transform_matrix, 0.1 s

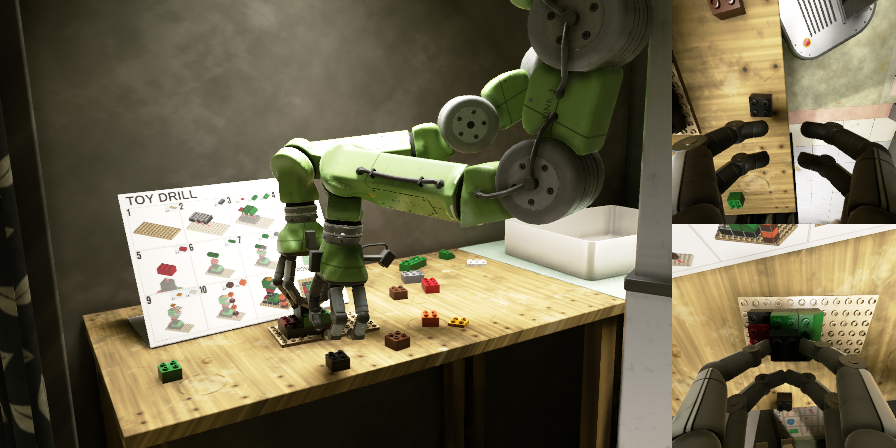R 478 102 67, -10 7 -99, -50 -87 -1, 25, tips 19 -19 146, 18 21 146, -18 6 142, -18 -4 141. L 330 209 70, 6 10 -99, -86 51 0, 31, tips 18 23 130, 18 -23 130, -18 -23 130, -18 23 130. Base. Camera -233 901 427, 61 -77 -20, -79 -62 -4
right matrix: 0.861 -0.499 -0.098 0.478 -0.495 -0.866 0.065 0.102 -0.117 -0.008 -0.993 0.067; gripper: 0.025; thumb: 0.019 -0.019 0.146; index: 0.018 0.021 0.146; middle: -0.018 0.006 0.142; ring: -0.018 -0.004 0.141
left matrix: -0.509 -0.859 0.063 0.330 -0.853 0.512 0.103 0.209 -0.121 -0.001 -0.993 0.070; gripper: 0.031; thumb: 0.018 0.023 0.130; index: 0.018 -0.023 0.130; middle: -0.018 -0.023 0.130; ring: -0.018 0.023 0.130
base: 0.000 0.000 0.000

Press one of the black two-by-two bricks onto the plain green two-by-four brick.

right matrix: 0.861 -0.498 -0.106 0.475 -0.493 -0.867 0.064 0.100 -0.123 -0.003 -0.992 0.054; gripper: 0.010; thumb: 0.019 0.006 0.134; index: 0.018 -0.016 0.127; middle: -0.018 -0.014 0.130; ring: -0.018 0.014 0.130
left matrix: -0.509 -0.859 0.062 0.330 -0.853 0.512 0.103 0.210 -0.120 0.000 -0.993 0.070; index: 0.018 -0.024 0.130
